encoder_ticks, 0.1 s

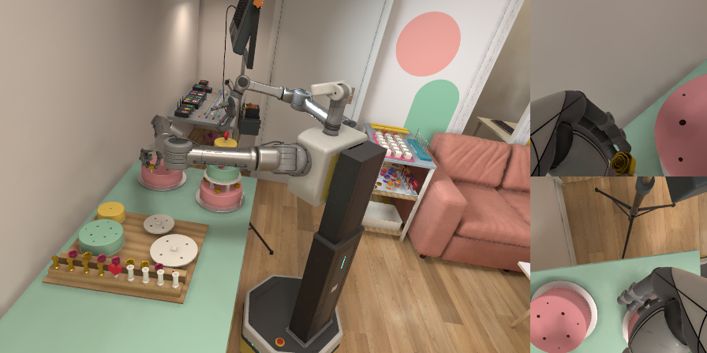R joints 88 36 -67 64 -71 75 -42, 703 72 340, 7 91 -41, -3 -41 -91, 104, tips 9 -10 133, 25 112 135, 6 113 135, -11 113 131. L joints 65 71 -65 84 -126 69 -109, 712 435 156, 2 3 -100, -81 -58 -3, 22, tips 15 -30 134, 26 -67 135, 7 -68 135, -11 -46 60. Torso joints 730. Base. Camera -629 1175 1027, 56 -66 -50, -70 -70 15
3049,2455,1286,2774,1240,2899,1576,104,9,-10,133,25,112,135,6,113,135,-11,113,131,2791,2856,1304,3004,611,2831,804,22,15,-30,134,26,-67,135,7,-68,135,-11,-46,60,730,0,0,2048

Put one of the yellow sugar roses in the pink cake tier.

3049,2455,1286,2774,1241,2899,1575,104,9,-10,133,25,112,135,7,113,135,-11,113,131,2823,2773,1306,2874,622,2792,712,7,16,-42,131,25,-60,133,7,-63,133,-11,-46,60,730,0,0,2048
